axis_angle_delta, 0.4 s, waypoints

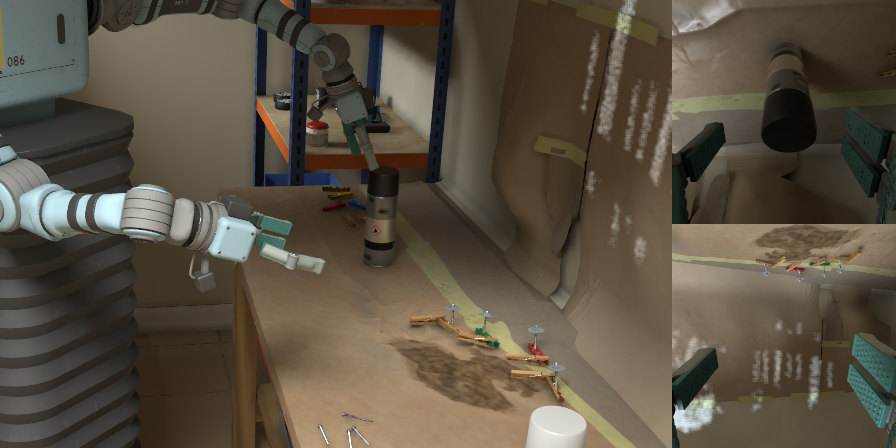R 588 21 284, 49 80 -34, -86 52 -2, 110. L 343 621 238, 27 26 -93, -68 73 1, 100. Camera 1269 -1003 785, -49 80 -35, 84 54 5

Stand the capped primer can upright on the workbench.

right position: 0.0 0.0 0.0
left position: 2.3 -3.8 2.5; rotation: -0.93 0.36 0.08 0.1
